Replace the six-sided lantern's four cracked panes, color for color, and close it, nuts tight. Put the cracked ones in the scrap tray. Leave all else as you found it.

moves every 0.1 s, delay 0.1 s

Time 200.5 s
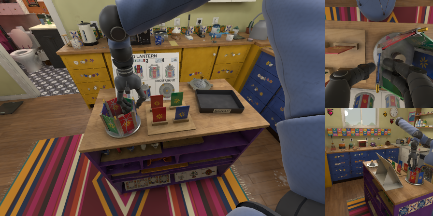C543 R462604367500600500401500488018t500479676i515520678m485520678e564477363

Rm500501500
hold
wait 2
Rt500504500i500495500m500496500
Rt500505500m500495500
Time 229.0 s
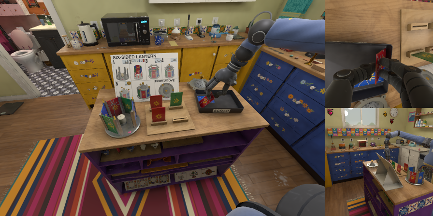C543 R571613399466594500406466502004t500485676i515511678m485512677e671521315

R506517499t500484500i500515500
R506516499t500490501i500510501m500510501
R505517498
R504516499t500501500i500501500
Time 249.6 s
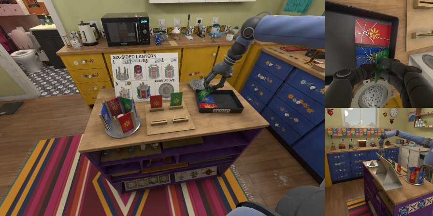C543 R574614419466594500406466502008t500484676i515514678m485514678e662518327

R502520498i500513500m500512500
R502518498t500493500i500506500
R503516499t500499500
R503510499
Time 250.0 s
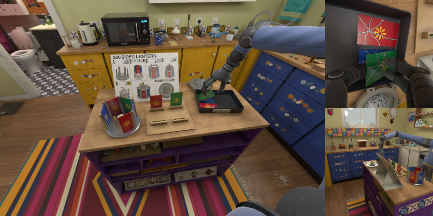C543 R575623419466594500406466502032t500471676i515526678m485525678e663522327

R502504499
R506500498t500501500
R511499498
R515498499e504500495
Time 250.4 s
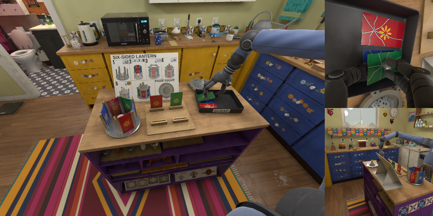C543 R579625419466594500406466502031t500472676i515526678m485526678e665523325

R516497499
R511492498
R504486499t500501500
R499480499
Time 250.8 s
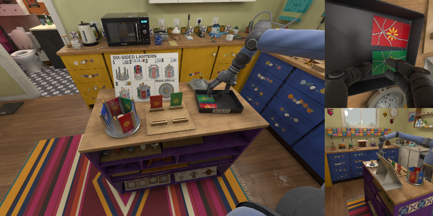C543 R584623419465594500406465502031t500472676i515526678m485526678e666523323

R496477498500498499500
R487473495500491497500
R475469492500482496500e477469518
R461472487501471494500e464458527
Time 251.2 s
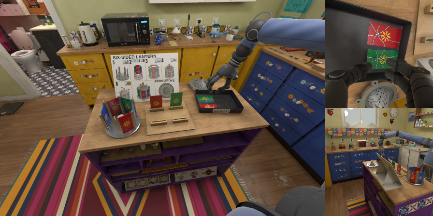C543 R578611417469595496406468489030t500473676i515526678m485526678e661515326

R451476483502463492500e455458533
R446479481503460492500e451461533
R446480481504460493500e451463529
R448480480505460493500e452465524
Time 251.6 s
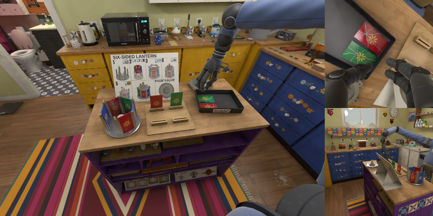C543 R557602409485598487426480436030t500473676i515526678m485526678e642496339

R447480479506460494500e453467520
R447483479506460496500e456470515
R448487480507461497500e461474511
R453491482507465498500e468480508
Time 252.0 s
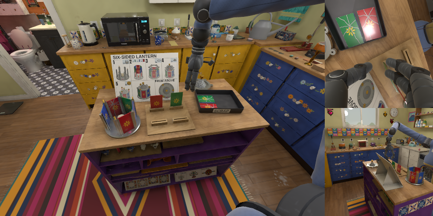C543 R534596401499600493477493403030t500473676i515526678m485526678e622481345

R459493483506469500500e475486506
R470497487504477501500
R482499492503486501500
R491499496501493501500
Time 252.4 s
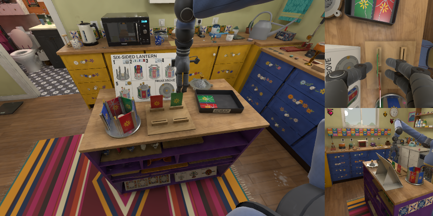C543 R521594396501600500513500401030t500473676i515526678m485526678e614476347

hold
hold
hold
R499504499t500504500i500495500m500496500
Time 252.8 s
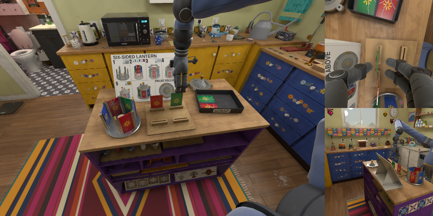C543 R520594395501600500515500401030t500473676i515526678m485526678e614476347

R499511500
R499517501t500504500
R499520501
R499518500t500508497i500494498m500494498
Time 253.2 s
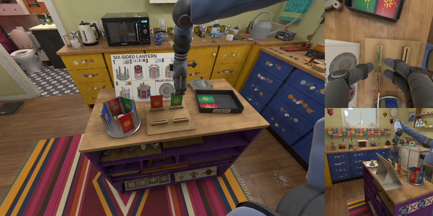C543 R520602396501600500515500401021t500478676i515521678m485522678e613480351

R499512499t500501500i500499500m500499500e500507505
R499505499t500505499i500496499m500496499e500503502
Rt500497502i500502501m500501501
Rm500501501
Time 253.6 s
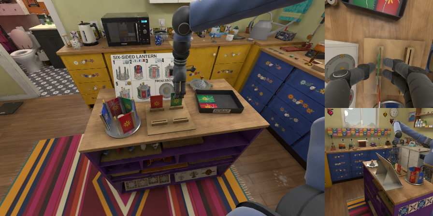C543 R520606396500600500515500401014t500482675i515518677m485519677e613482352

hold
Rt500504500i500497500m500498500
Rt500505500i500496500m500496500
Rt500505500i500496500
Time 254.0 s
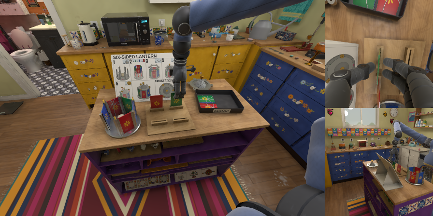C543 R520606396500600500515500401013t500482677i515517678m485518678e613482352

Rt500505500i500496500m500496500
Rt500505500i500496500m500496500
Rt500505500i500496500m500496500
Rt500505500i500496500m500496500
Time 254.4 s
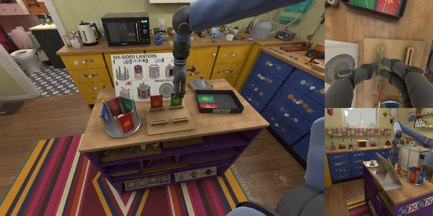C543 R520606396500600500515500401002t500488677i515513678m485513678e613482352

Ri500495500m500496500
Rt500501500i500499500m500501500
Rt500512494i500492496m500492496
Rt500523487i500483491m500484492
Rt500530482i500477488m500477489
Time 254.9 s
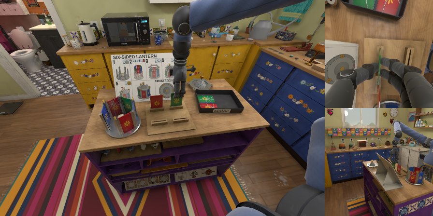C543 R520606396500600500515500401000t500491676i515511678m485512677e613482352

R499497499t500528483
R499490499
R499481499
R499474499
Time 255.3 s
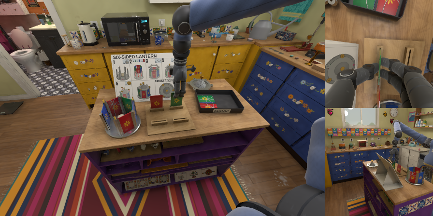C543 R520603396500600500515500401000t500492676i515511677m485511677e613480350

R497468498
R492460494500501500500e496481489
R485453490499503500500e491477488
R475450485499505500500e486477490
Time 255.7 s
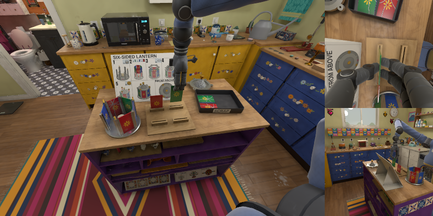C543 R518588395500600500514500401000t500492676i515511677m485511677e612472345

R466453480499506501500e481479493
R457467474498507501500e476484499
R451482470498509501500e471491506
R447489468498510501500e469495510
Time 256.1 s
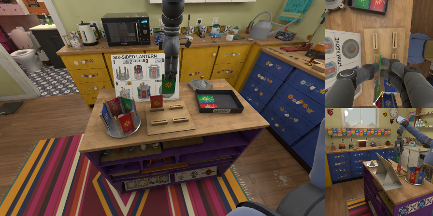C543 R502571385499600499503499400000t500492676i515511677m485511677e601463344

R446492467498510502500e469497511
R446493467498510502500e469499511
R446494467498511502500e467500511
R446494467499511503500e466501510
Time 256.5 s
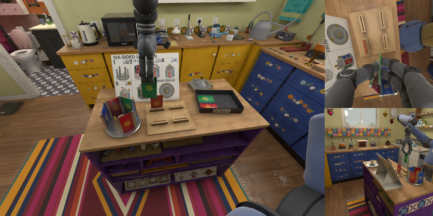C543 R478567371497600497487497401000t500492676i515511677m485511677e585461348

R446493467499510503500e465501510
R446493467498510503500e463502509
R447494468498510503500e462503508
R451495470499509502500e464503506
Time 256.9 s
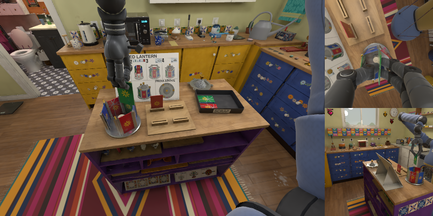C543 R454565357493600496472495404000t500492676i515511677m485511677e567460351

R457496474499508502500e468503505
R472504483499505502500
R488511492500502502500
R497509497
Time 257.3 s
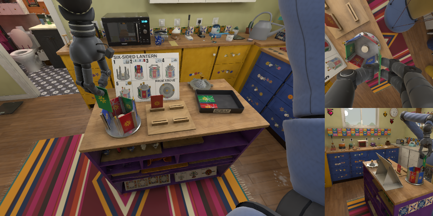C543 R440566348491600497462494408000t500492676i515511677m485511677e557461353

hold
hold
hold
R499505500501501499500
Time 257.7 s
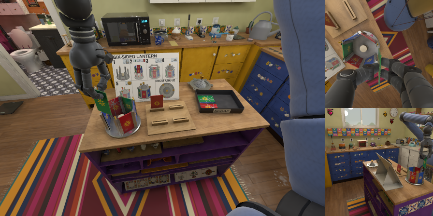C543 R439567347490599497462493408000t500492676i515511677m485511677e557462353

R499510501502502498500
R499512500502501498500
R499511498
R499509498
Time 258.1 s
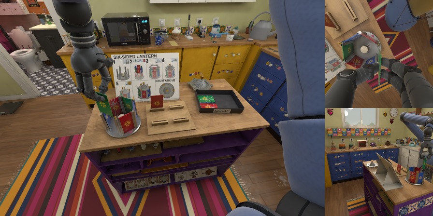C543 R439572348493600499461496408000t500492676i515511677m485511677e554463354

R500507499
R501504498
R502501497
R499500499499500498500
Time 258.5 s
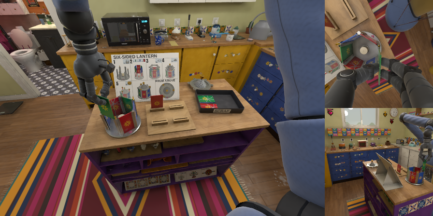C543 R440575348492600499461496408000t500492676i515511677m485511677e554465355

R495501501498500496500
R493503501498500495500
R493504501499500495500e481498497
R496502500e489498498
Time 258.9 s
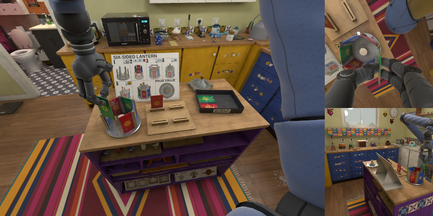C543 R438576348498600496461496408000t500492676i515511677m485511677e547464354

R499500498500500499500e497500500
hold
hold
R498508499
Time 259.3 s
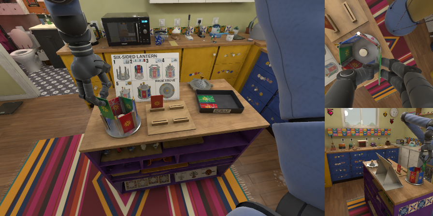C543 R438577348500600496461496408000t500492676i515511677m485511677e546464354

R498518499
R499526500
R500531499
R499533498e494519513
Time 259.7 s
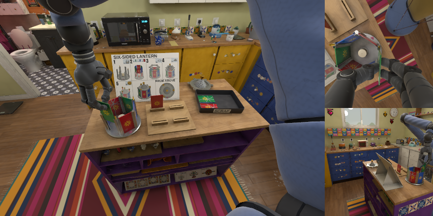C543 R438586349500600496461496408000t500492676i515511677m485511677e544471359

R499532498e494518511
R499528498e495517510
R499523498e496515509
R499516499
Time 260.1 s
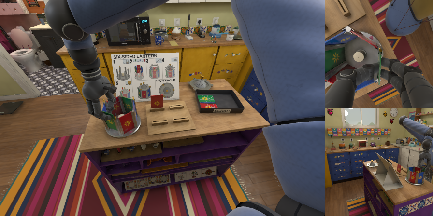C543 R438600348500600496461496408000t500492676i515511677m485511677e541477363

R500511499t500527484i500477488
R500505499
hold
hold
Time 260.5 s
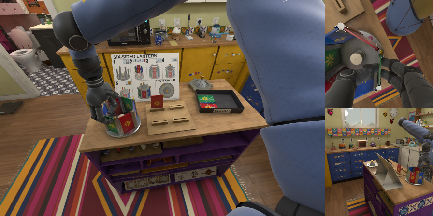C543 R438604348500600496461496408000t500492676i515510677m485511677e540479364

R499499499t500514493i500488495m500488495
R499498499t500499500i500499500m500499500
R499497499t500499500i500501500m500501500
R499495499t500498500i500503500m500503500
R499490499t500498499i500504499m500504499
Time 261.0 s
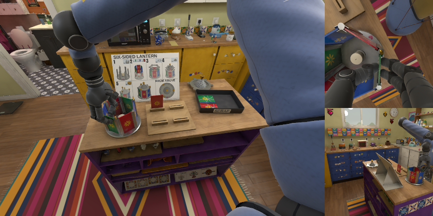C543 R438604348500600496461496408001t500489676i515512678m485513677e540479364

R499485499t500491500i500508500m500508500
R499480498t500488500i500509500m500509500
R499476499500499500500m500506501
R498470507500492500500e504481488
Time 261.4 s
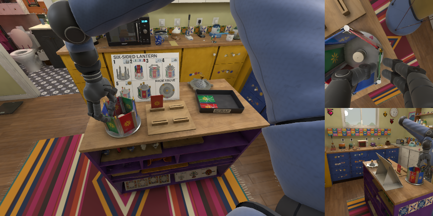C543 R438597348500600496461496408019t500479676i515520677m485521677e543474361

R497468516501483500500t500498501i500501501
R495478526501473500500
R494493534501466499500e488482485
R494500538502463500500e485482484
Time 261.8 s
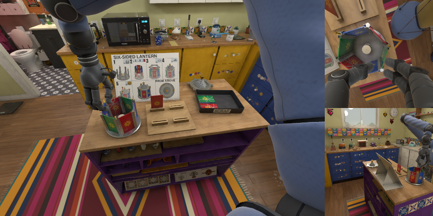C543 R436586358500600496492496400024t500476677i515523678m485522678e540465355

R494499538503462501500e488488489
R495501536503463501500e488494493
R495505533502466501500e488498496
R496511523501476501500
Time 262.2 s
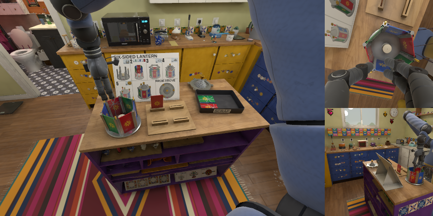C543 R434587375501600499547499412024t500476677i515522678m485522678e535461350

R498516509501489501500
R500514501
R500506498
hold
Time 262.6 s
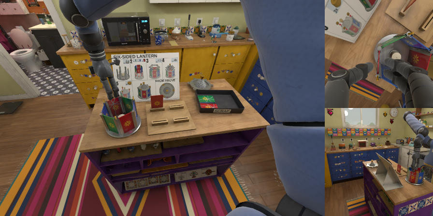C543 R434593379500600499561499421024t500476677i515522678m485522678e534463352

hold
Rt500502500i500498500
R499504499t500503499i500498499m500499500
R499511499t500506498i500495498m500496499
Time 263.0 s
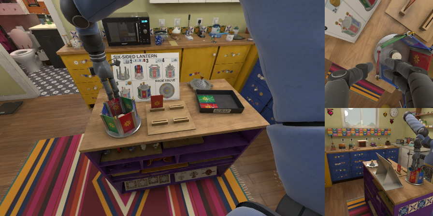C543 R434594379500600500561500420022t500477677i515522678m485522678e534464353

R499517499t500501500i500499500m500498500
R498520499
R498517499t500498501
R499513498
